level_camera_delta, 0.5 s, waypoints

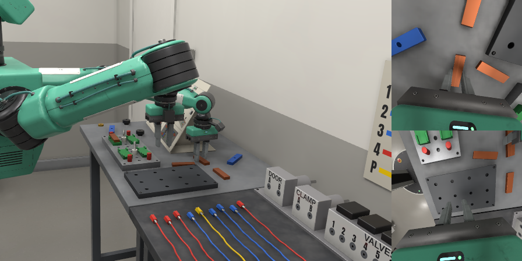R -77 415 1230, 0 100 1, 91 0 41, 26. L 48 536 1436, 0 100 0, -86 0 -50, 22. Base. Camera 549, 2 29 96, 100 -6 0

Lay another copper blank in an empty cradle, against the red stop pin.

R500500500500500500500 L498454500500502500489 B500500500
